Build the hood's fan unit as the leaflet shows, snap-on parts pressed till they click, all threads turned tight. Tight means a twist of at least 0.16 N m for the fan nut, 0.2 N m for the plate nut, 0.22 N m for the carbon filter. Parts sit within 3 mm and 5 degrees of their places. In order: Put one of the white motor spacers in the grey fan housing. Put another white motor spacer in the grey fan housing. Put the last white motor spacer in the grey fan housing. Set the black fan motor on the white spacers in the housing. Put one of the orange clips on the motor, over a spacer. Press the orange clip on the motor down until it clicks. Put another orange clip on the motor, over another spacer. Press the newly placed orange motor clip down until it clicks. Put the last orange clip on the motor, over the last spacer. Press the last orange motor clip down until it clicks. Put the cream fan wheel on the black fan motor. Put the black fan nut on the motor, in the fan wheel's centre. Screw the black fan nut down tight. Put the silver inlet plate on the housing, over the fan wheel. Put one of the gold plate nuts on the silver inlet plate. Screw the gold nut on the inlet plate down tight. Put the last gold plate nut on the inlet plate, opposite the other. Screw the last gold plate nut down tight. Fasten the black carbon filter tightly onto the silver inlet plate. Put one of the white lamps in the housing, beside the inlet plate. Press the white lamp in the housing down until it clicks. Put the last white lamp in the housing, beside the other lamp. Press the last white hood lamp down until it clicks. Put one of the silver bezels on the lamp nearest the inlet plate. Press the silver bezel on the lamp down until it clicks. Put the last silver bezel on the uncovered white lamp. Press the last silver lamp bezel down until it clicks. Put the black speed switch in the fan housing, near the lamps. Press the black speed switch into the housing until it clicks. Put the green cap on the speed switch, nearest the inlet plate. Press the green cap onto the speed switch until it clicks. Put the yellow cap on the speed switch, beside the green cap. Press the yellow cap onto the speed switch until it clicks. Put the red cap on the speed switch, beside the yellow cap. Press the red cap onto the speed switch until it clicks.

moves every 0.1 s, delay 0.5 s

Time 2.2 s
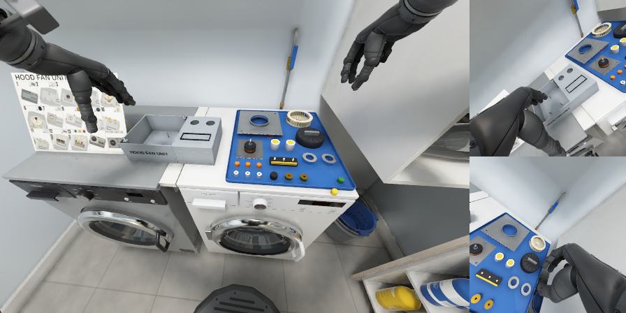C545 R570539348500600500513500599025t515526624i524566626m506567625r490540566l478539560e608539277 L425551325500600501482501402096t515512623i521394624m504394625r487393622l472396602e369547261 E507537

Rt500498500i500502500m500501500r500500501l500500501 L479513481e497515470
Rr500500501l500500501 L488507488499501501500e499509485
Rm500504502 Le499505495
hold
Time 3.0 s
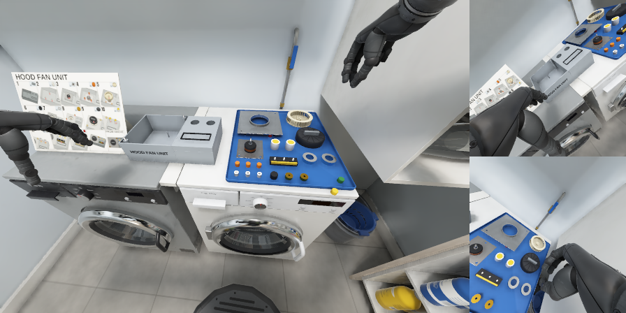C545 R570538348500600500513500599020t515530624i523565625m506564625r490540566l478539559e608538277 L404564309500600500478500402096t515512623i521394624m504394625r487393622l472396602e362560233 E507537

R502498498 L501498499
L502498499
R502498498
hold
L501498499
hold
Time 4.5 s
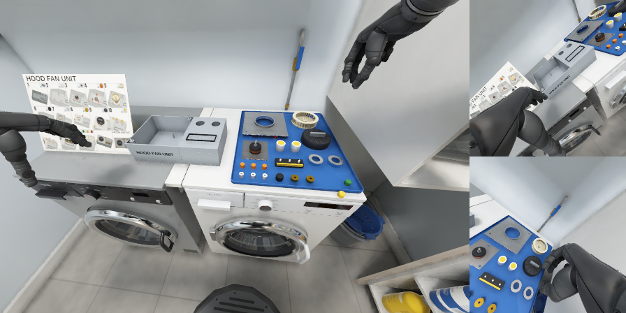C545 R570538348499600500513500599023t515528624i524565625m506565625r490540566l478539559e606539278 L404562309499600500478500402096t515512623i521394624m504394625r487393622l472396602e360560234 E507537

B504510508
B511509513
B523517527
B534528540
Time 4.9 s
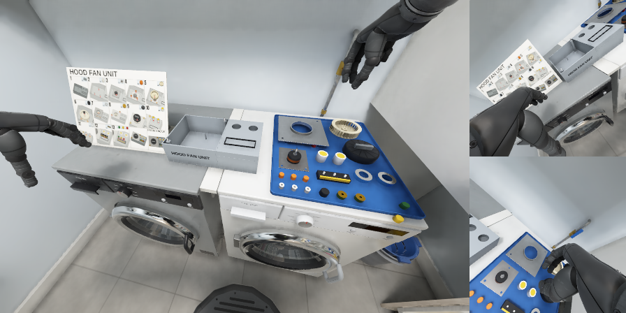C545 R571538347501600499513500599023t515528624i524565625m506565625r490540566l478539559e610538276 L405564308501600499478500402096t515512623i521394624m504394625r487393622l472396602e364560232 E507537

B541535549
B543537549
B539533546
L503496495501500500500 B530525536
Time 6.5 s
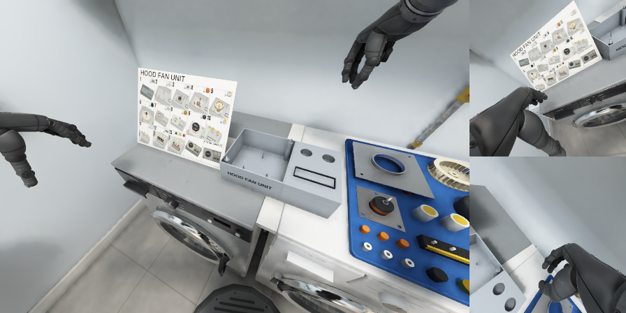C545 R570538348500600500513500599023t515528624i524566625m506565625r490540566l478539559e608538277 L404563308500600500478500402096t515512623i521394624m504394625r487393622l472396602e363560233 E507537

E424494
E405493
E407493
E432495
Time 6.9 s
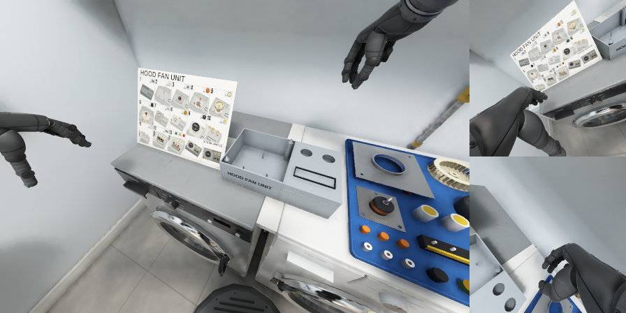C545 R567538349500600500510500599023t515528624i524566625m506565625r490540566l478539559e607538280 L402563306500600500481500402096t515512623i521394624m504394625r487393622l472396602e362560229 E506537

hold
hold
hold
hold
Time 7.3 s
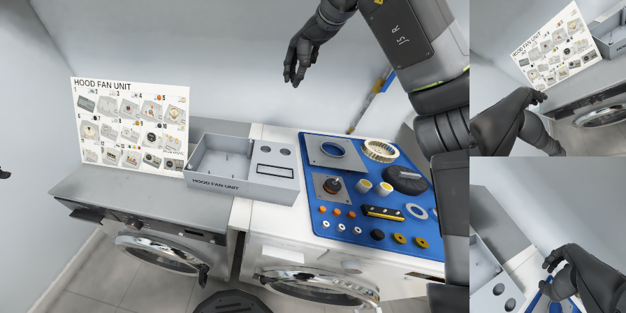C543 R520539365500600500475500597023t515528624i524566625m506565625r490540566l478539559e582539314 L381564266500600500516500401096t515512623i521394624m504394625r487393622l472396602e370561181 E485535

hold
hold
hold
R501500499
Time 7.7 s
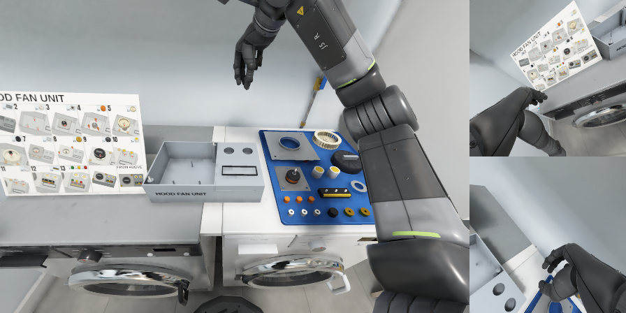C542 R508539366500600500466500594023t515528624i524566625m506565625r490540566l478539559e574539321 L378564256500600500525500403096t515512623i521394624m504394625r487393622l472396602e375561170 E480535

R498501499499500502500
R495502498498499505500
R490503496497498508500e503503500
R486505493496497511500e505505500
R482506490494497514500e508506499
R479507486492497518500e509511500
R476505483489497521500e509513500
R473503479486497524500e509514500
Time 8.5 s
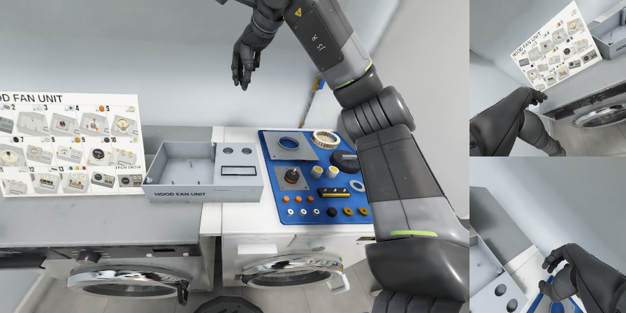C542 R506540366496600498466500594023t515528624i524566625m506565625r490540566l478539559e574541321 L378564256500600500525500403096t515512623i521394624m504394625r487393622l472396602e375561170 E480535

R472499475482497527500e513515498
R473496470479497529500e513515498
R475491468474498531500e515518497
R478484466469499533500e516519496
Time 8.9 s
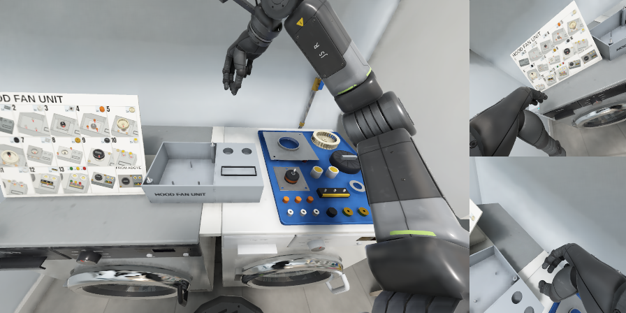C542 R498543361477597489462501592023t515528624i524566625m506565625r490540566l478539559e577544321 L378564256500600500525500403096t515512623i521394624m504394625r487393622l472396602e375561170 E480535

R483477466464500534500e517520495
R489470468459501534500e517520494
R496465473454502534500e519520492
R503462481449502533500e519519491
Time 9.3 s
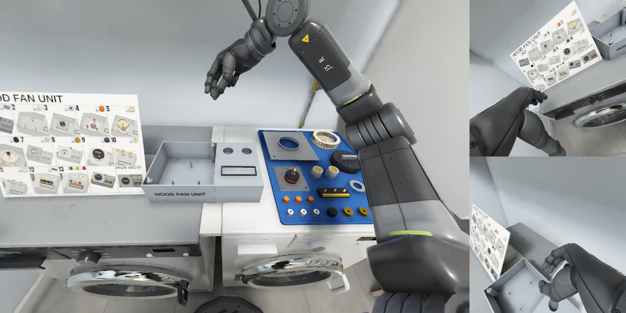C542 R485542351447578466456509590023t515528624i524566625m506565625r490540566l478539559e582550320 L378564256500600500525500403096t515512623i521394624m504394625r487393622l472396602e375561170 E480535

R511460492444502532500e521519489
R518462503440502531500e521518488
R524463514436501531500e520517488
R527462520434499531500e515513490
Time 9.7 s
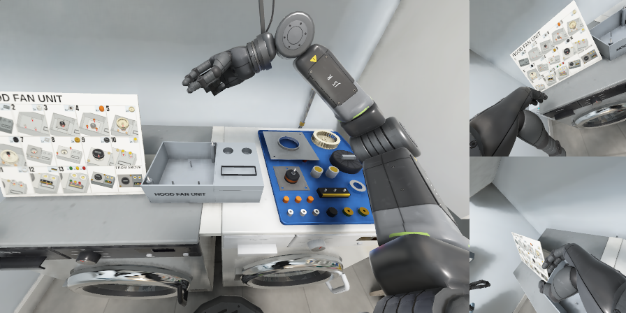C542 R477528336421515440447533578023t515528624i524566625m506565625r490540566l478539559e588557318 L378564256500600500525500403096t515512623i521394624m504394625r487393622l472396602e375561170 E480535

R528460524434496531500e510507493
R527463525434493530500
R525474527433491529500
R522489528431490528500
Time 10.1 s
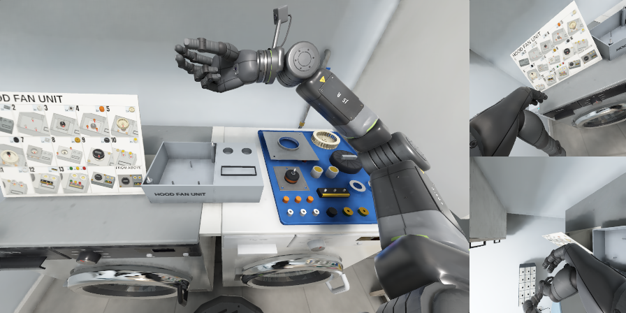C542 R481513335426449456432555549023t515528624i524566625m506565625r490540566l478539559e596564314 L378564256500600500525500403096t515512623i521394624m504394625r487393622l472396602e375561170 E480535

R518506527431490527500
R513521522433490524500
R508534516434491522500
R505542507436493519500
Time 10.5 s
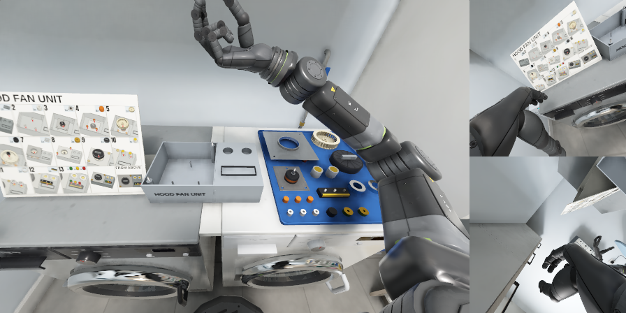C542 R494496349461412528408538491023t515528624i524566625m506565625r490540566l478539559e599565312 L378564256500600500525500403096t515512623i521394624m504394625r487393622l472396602e375561170 E480535

R502548497438495516500e502497499
R500552487439496514500e502495499
R501553478442499511500e503494499
R502555471446501507500e501497500
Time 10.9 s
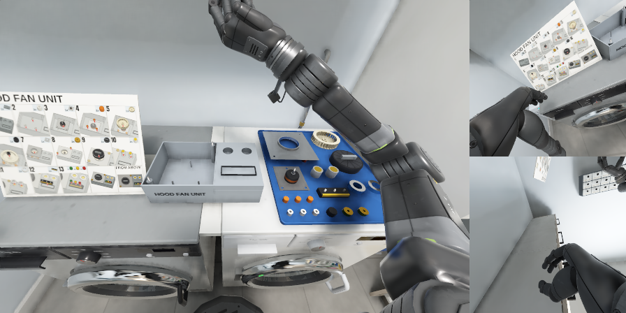C542 R500502359476450583406491467023t515528624i524566625m506565625r490540566l478539559e600565311 L378564256500600500525500403096t515512623i521394624m504394625r487393622l472396602e375561170 E480535

R505553466450503504500
R507550461453505501500
R510545459457506498500
R513540458461507496500
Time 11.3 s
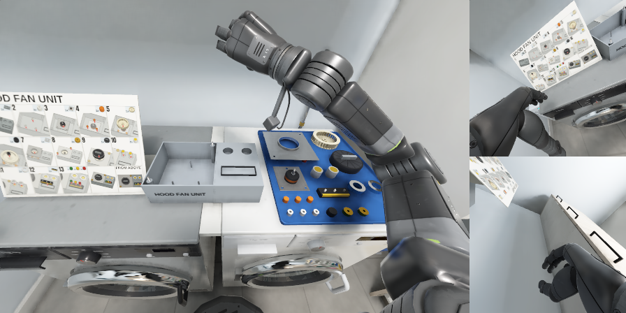C542 R500524358473523594414450488023t515528624i524566625m506565625r490540566l478539559e601564311 L378564256500600500525500403096t515512623i521394624m504394625r487393622l472396602e375561170 E480535

R516535460466507494500
R518531463471508492500e499499501
R518526466475508492500e498500501
R517521470479507492500e498499501
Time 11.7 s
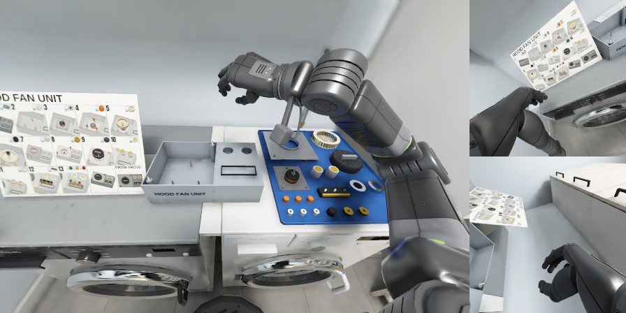C542 R502546343475574562418450526023t515528624i524566625m506565625r490540566l478539559e601563310 L378564256500600500525500403096t515512623i521394624m504394625r487393622l472396602e375561170 E480535

R516517474482506492500e499498501
R515514478486505492500e500498501
R512510483490504494500e499500501
R509506488493503496500
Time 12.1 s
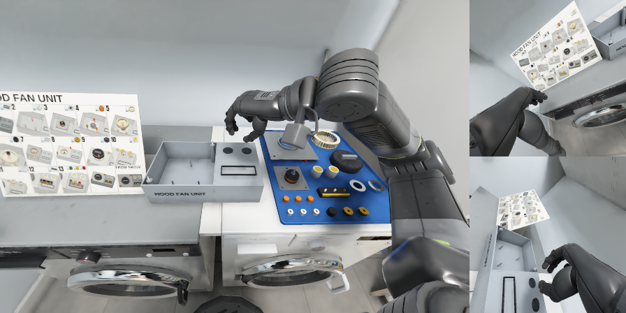C542 R508561326486595527419473552023t515528624i524566625m506565625r490540566l478539559e602562310 L378564256500600500525500403096t515512623i521394624m504394625r487393622l472396602e375561170 E480535

R506503493495502497500
hold
R501500500
hold
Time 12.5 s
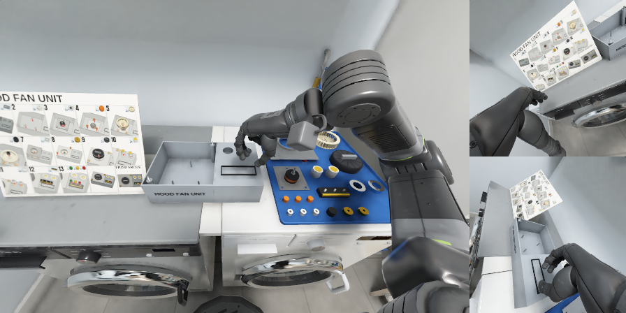C542 R515568315497600504422495563023t515528624i524566625m506565625r490540566l478539559e602562310 L378564256500600500525500403096t515512623i521394624m504394625r487393622l472396602e375561170 E480535

hold
hold
hold
R500500501
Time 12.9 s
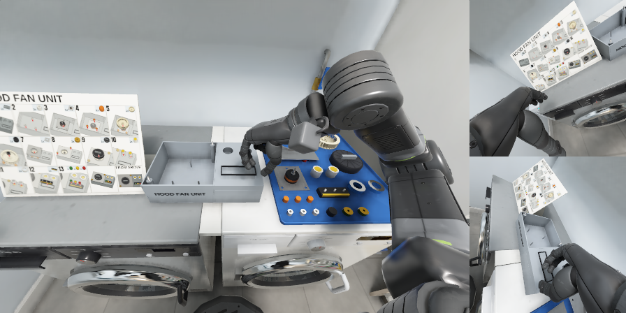C542 R517569313500600500423500564023t515528624i524566625m506565625r490540566l478539559e602562310 L378564256500600500525500403096t515512623i521394624m504394625r487393622l472396602e375561170 E480535

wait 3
R501494500
R503490500500499500500
R507495499500497500500
R514507498500494500500
R523521497500490500500
R530530496500487500500
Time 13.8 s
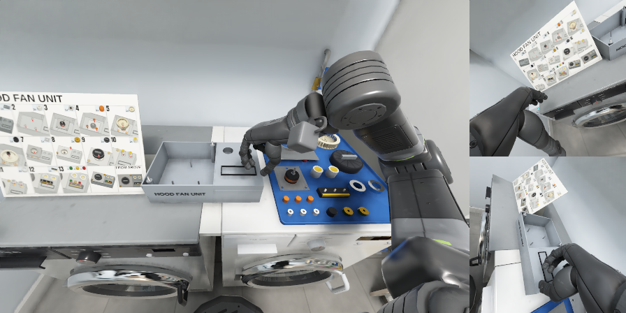C542 R516569313500600500423500564023t515528624i524566625m506565625r490540566l478539559e601561310 L378564256500600500525500403096t515512623i521394624m504394625r487393622l472396602e375561170 E480535

R536538495500485500500
R539542494500483500500
R540543494500482500500
R539541495500483501500
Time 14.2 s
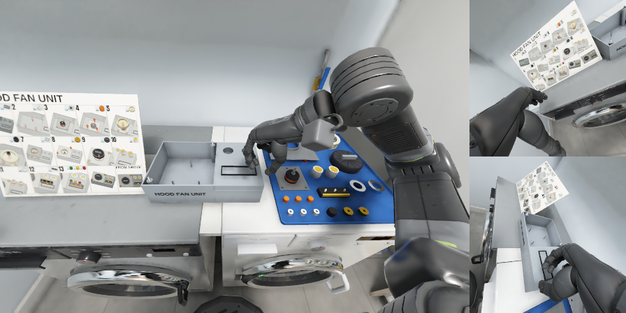C542 R521571312500600500419500558023t515528624i524566625m506565625r490540566l478539559e608563305 L378564256500600500525500403096t515512623i521394624m504394625r487393622l472396602e375561170 E480535

R533535497500486501500e516459444
R526528498500489501500e507477465
R516521499500492500500
R508515500
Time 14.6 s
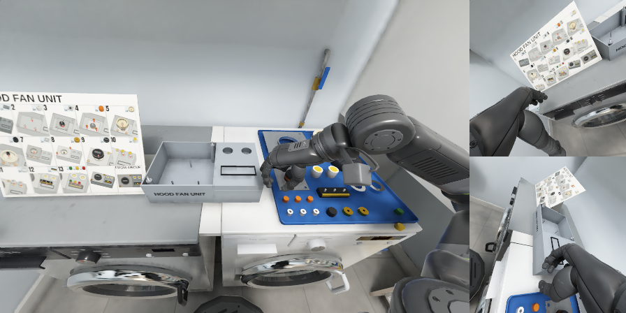C542 R535586310501600500408501539023t515528624i524566625m506565625r490540566l478539559e628558277 L378564256500600500525500403096t515512623i521394624m504394625r487393622l472396602e375561170 E480535

R502510501
R501506501
hold
hold
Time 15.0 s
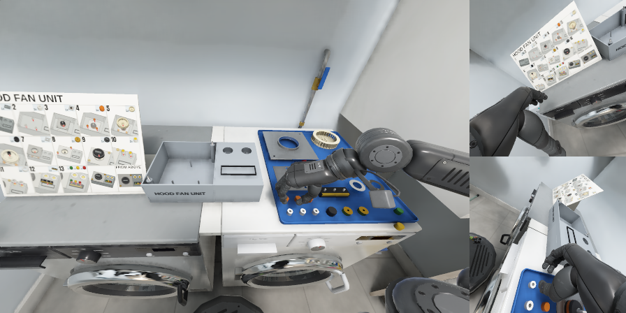C542 R546598308500600500403500524023t515528624i524566625m506565625r490540566l478539559e633546261 L378564256500600500525500403096t515512623i521394624m504394625r487393622l472396602e375561170 E480535

hold
hold
hold
hold
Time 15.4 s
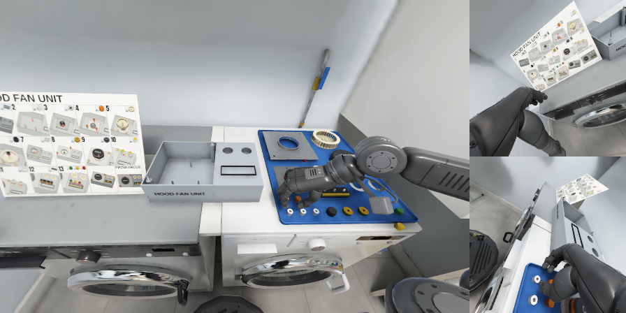C542 R546601308500600500403500523023t515528624i524566625m506565625r490540566l478539559e632546261 L378564256500600500525500403096t515512623i521394624m504394625r487393622l472396602e375561170 E480535

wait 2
R500506500
R501511500
R501517500
R501518501
R500516500
R500511500t500501501i500498501m500497500
R500507500t500504501i500496501m500495500
R500504501i500495500m500495500
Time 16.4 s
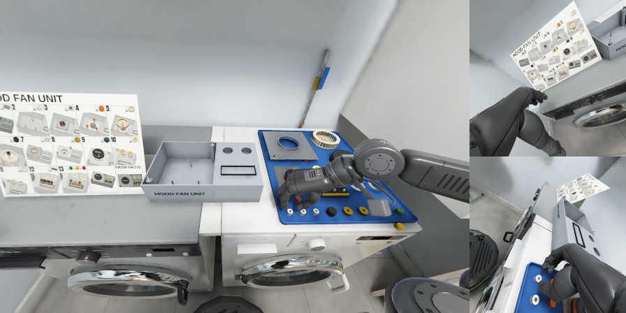C542 R546604308500600500403500523023t515528624i524566625m506565625r490540566l478539559e632545261 L378564256500600500525500403096t515512623i521394624m504394625r487393622l472396602e375561170 E480535

R500502501t500506500i500493500m500494500
Rt500506500i500493500m500495500
Rt500506500i500493500m500494500
Rt500503499i500497499m500499499
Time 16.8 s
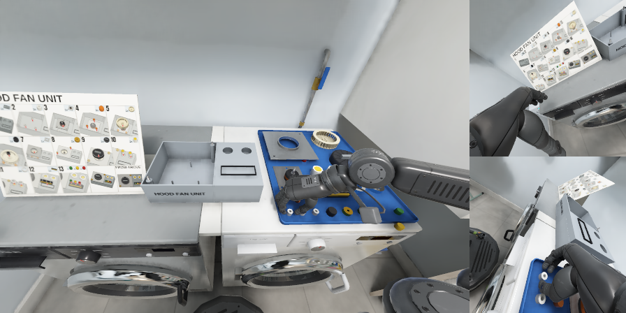C542 R547610308500600500403500523019t515529625i524564626m506562626r490540566l478539559e632546262 L378564256500600500525500403096t515512623i521394624m504394625r487393622l472396602e375561170 E480535

Rt500507497i499496498m500497498r500500499l501500499
Rt501509497i499496498r500500497l501500497
Rt501510497i499495498m500496498
Rr500500497l501500497
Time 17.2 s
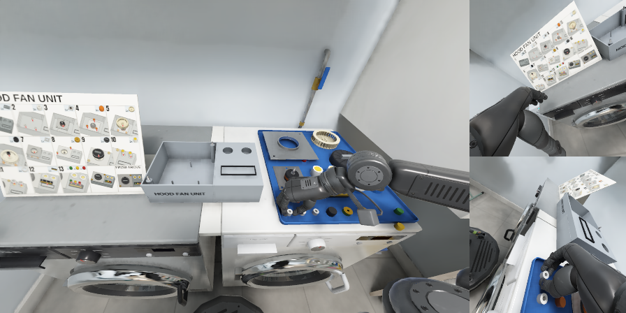C542 R547610308500600500403500523009t515534625i524557627m506557626r490540566l478539559e632546262 L378564256500600500525500403096t515512623i521394624m504394625r487393622l472396602e375561170 E480535

Rr500500497
Rt501509498l500500498
Rr500500497l500501498
hold
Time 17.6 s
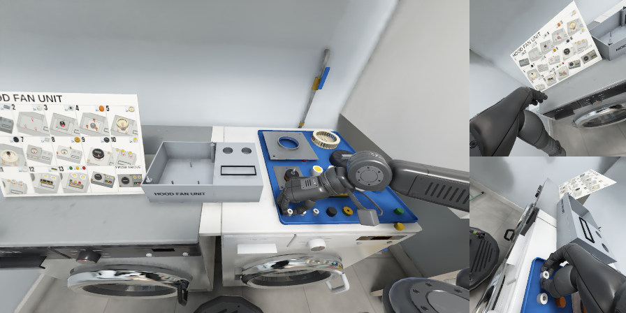C542 R547610308500600500403500523008t515535625i524557626m506557625r490540564l479539557e632546262 L378564256500600500525500403096t515512623i521394624m504394625r487393622l472396602e375561170 E480535

hold
R499491501r500501499l500501499
R499481501
R499469501
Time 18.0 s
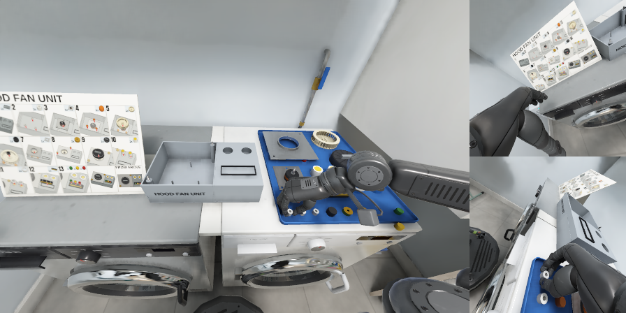C542 R547610308500600500403500523007t515535625i524557626m506557625r490540561l479539555e632546262 L378564256500600500525500403096t515512623i521394624m504394625r487393622l472396602e375561170 E480535

R499461501500499500500r500501499
R494458502500498500500
R488460504500497500500
R478466506500495500500
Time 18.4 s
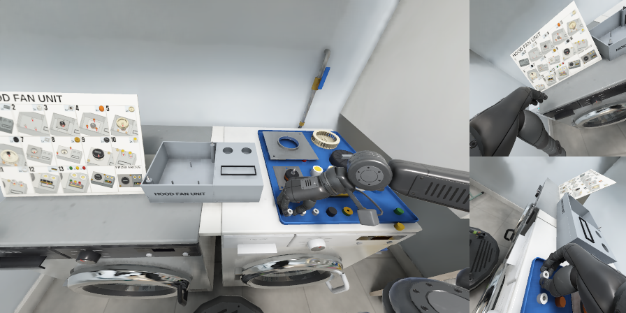C542 R546608308500600500403500523007t515535625i524557626m506557625r490540559l479541553e632545261 L378564256500600500525500403096t515512623i521394624m504394625r487393622l472396602e375561170 E480535

R469473508499493500500
R458479511499490500500e468552577
R450483513500488500500e451548583
R444485514500486500500e440535579
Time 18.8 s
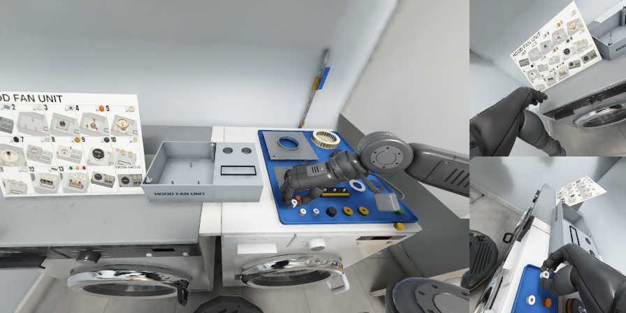C542 R545594308500600500402500521007t515535625i524557626m506557625r490541558l479541553e632548263 L378564256500600500525500403096t515512623i521394624m504394625r487393622l472396602e375561170 E480535

R442488514500486500500
R442491513500486500500t502509497r499501499l500500499
R442495513501486500500
R442500513501485500500
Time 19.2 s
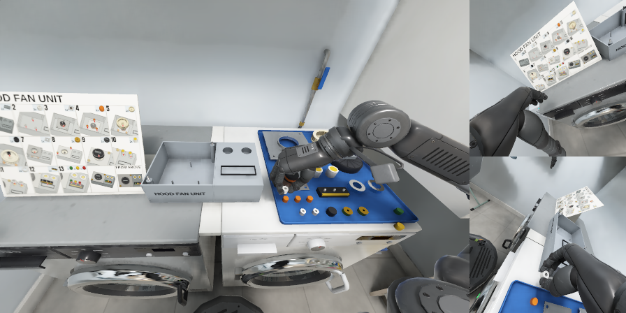C542 R530583312500600500400500509007t515535625i524557626m506557625r490542558l479541553e621565289 L378564256500600500525500403096t515512623i521394624m504394625r487393622l472396602e375561170 E480535

R443505513500486500500
R444510513500486501500
R446514513500487501500
R447519513501487501500
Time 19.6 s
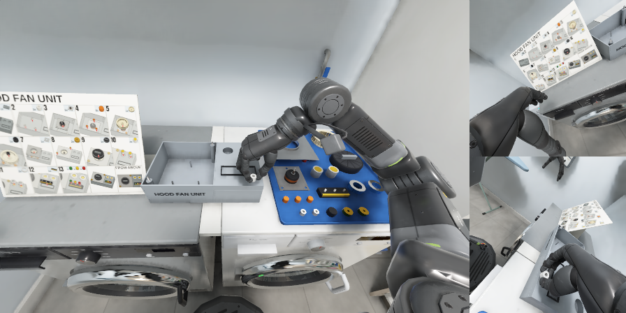C542 R510580317500600500400500493007t515535625i524557626m506557625r490542557l478541552e596572313 L378564256500600500525500403096t515512623i521394624m504394625r487393622l472396602e375561170 E480535

R448522512501487501500
R449524512501487501500
R451524512501488501500
R458521510501489501500
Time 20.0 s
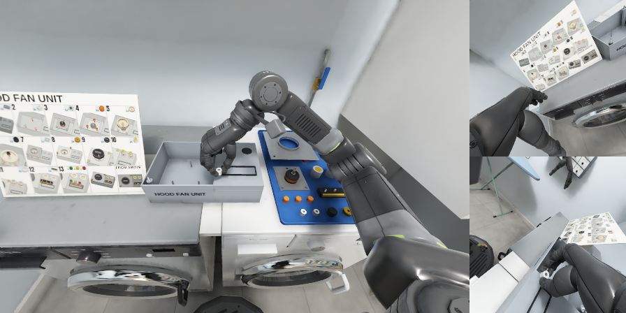C542 R488582322501600499404500473007t516535625i524557626m506557625r490542557l478541552e573574322 L378564256500600500525500403096t515512623i521394624m504394625r487393622l472396602e375561170 E480535

R466517508500491501500
R478514506500494501500
R488513504
R496512502501499501500
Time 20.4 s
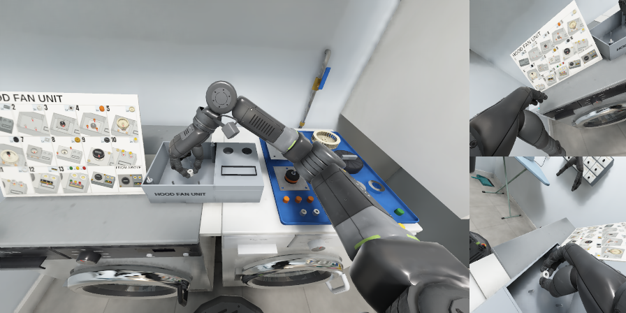C542 R468591327501600500410501457007t516535625i524557626m506557625r490542557l478541552e552576324 L378564256500600500525500403096t515512623i521394624m504394625r487393622l472396602e375561170 E480535

R500510500
R501506499
R501503499
R501501500
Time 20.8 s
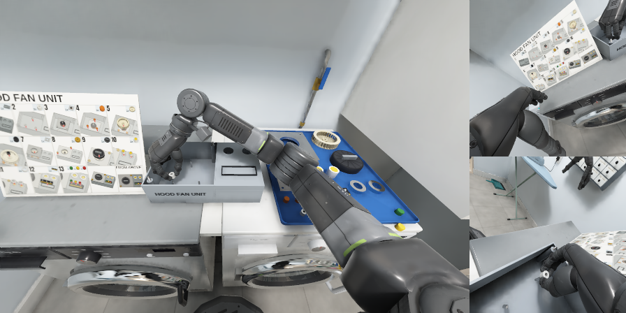C542 R455598330501600499415500447007t516535625i524557626m506557625r490542557l478541552e542577323 L378564256500600500525500403096t515512623i521394624m504394625r487393622l472396602e376561170 E480535

hold
hold
hold
hold
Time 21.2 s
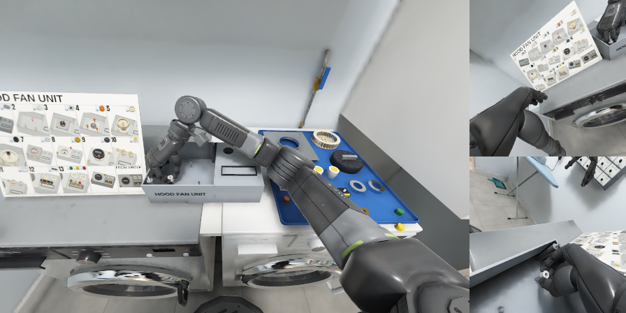C542 R454602330500600500415500447007t516535625i524557626m506557625r490542557l478541552e541579322 L378564256500600500525500403096t515512623i521394624m504394625r487393622l472396602e375561170 E480535

hold
hold
R503498498
hold
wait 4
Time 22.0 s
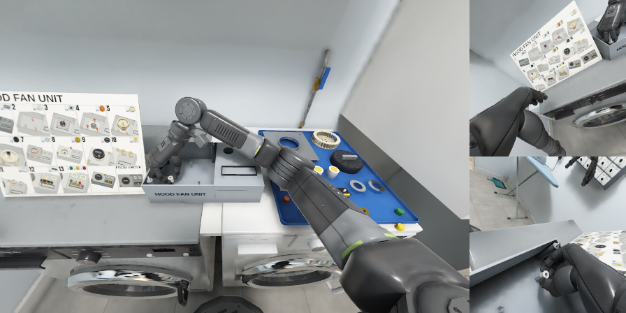C542 R454602330500600500415500447007t516535625i524557626m506557625r490542557l478541552e542579322 L378564256500600500525500403096t515512623i521394624m504394625r487393622l472396602e375561170 E480535

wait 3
R502501500
R503502501
R503504501e503499501
R502504500
hold
hold
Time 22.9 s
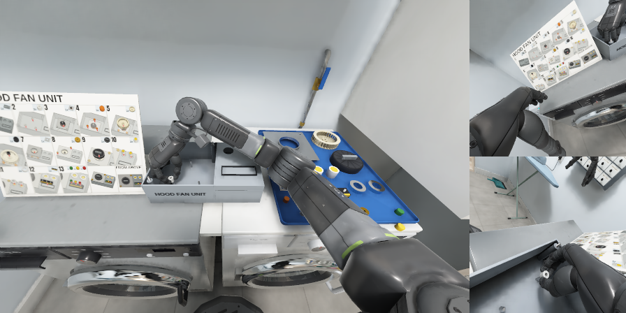C542 R455602330500600500415500447007t516535625i524557626m506557625r490542557l478541552e542579322 L378564256500600500525500403096t515512623i521394624m504394625r487393622l472396602e375561170 E480535

hold
R501504500
R501509500
R501513500
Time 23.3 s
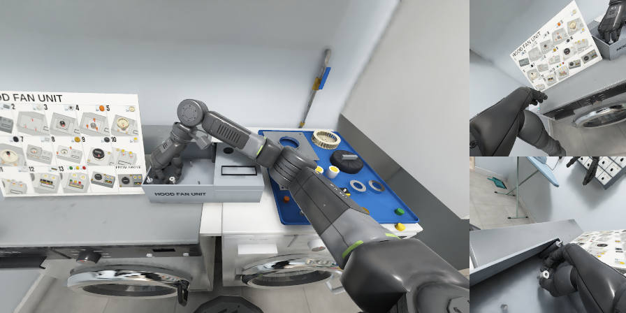C542 R455604330500600500415500447007t516535625i524557626m506557625r490542557l478541552e543579322 L378564256500600500525500403096t515512623i521394624m504394625r487393622l472396602e375561170 E480535

R501512499
R501510499
R501507499t501507498m500498499
R501502500t500502500i500498500m500499500
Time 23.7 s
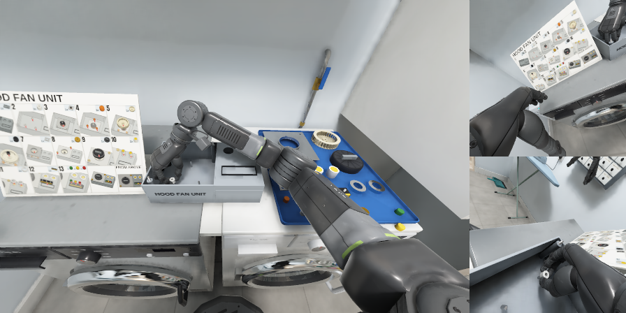C542 R455605330500600500415500447007t516535625i524557626m506557625r490542557l478541552e543580322 L378564256500600500525500403096t515512623i521394624m504394625r487393622l472396602e375561170 E480535

Rt500499500i500501500m500501500
Rt500499500i500502500m500501500
Rt500498500i500502500m500502500
Rt500498500i500503500m500503500
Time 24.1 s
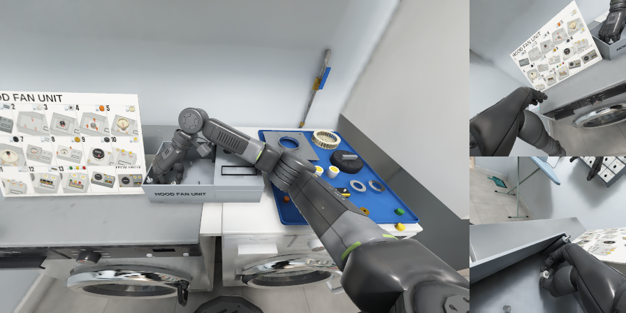C542 R455610330500600500415500447007t516535625i524557626m506557625r490542557l478541552e543582321 L378564256500600500525500403096t515512623i521394624m504394625r487393622l472396602e375561170 E480535

Rt500496500i500506500m500505500r500499501l500500501
Ri499505500r500500502l500500503
Rt500498500i499502500r500498506l500499503
Rt500501500l501497504
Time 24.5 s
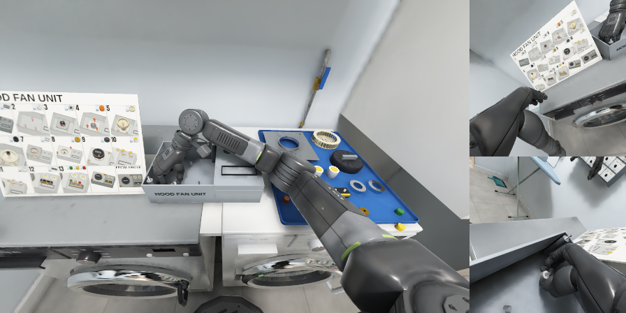C542 R455610330500600500415500447011t515533625i525559626m506558625r490542557l478541552e543582321 L378564256500600500525500403096t515512623i521394624m504394625r487393622l472396602e375561170 E480535

R501494499r500500504l501498503
R501486499r500500502l501499503
R502475499r500500502
R503465499r500500502
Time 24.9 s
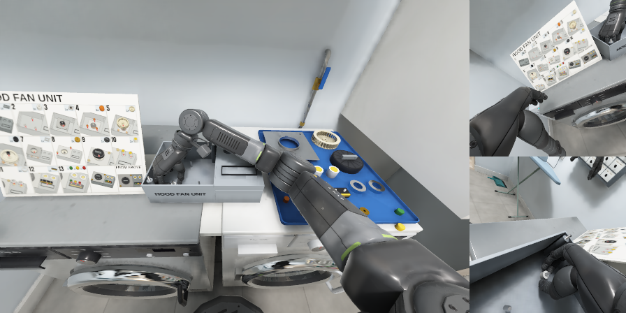C542 R455610330500600500415500447020t515529625i524564626m506563625r490541560l478541554e543582321 L378564256500600500525500403096t515512623i521394624m504394625r487393622l472396602e375561170 E480535

R508461498l500501501
R514461497
R523470495500501500500t500498500i500502500m500502500
R532476493500502500500
